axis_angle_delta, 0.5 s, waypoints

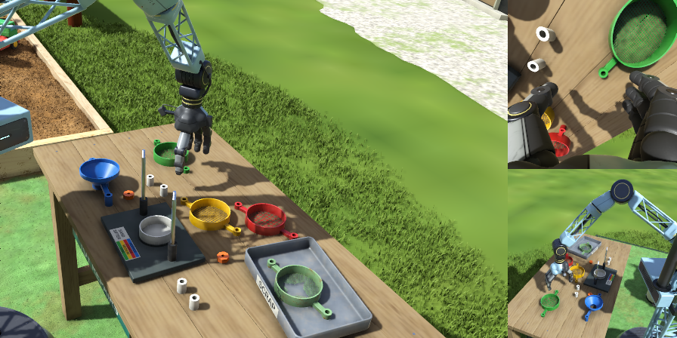R 259 701 836, 1 -1 -100, -30 95 -1, 125, tips 0 -75 176, 30 73 178, 0 73 178, -30 73 178. Base. Camera 1096 -392 1652, -41 75 -52, 83 54 12

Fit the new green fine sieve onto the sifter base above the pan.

position: -11.8 4.8 -1.7; rotation: 0.61 0.39 0.69 0.6; gripper: 12.5; thumb: 0.0 0.0 0.0; index: 0.0 0.0 0.0; middle: 0.0 0.0 0.0; ring: 0.0 0.0 0.0
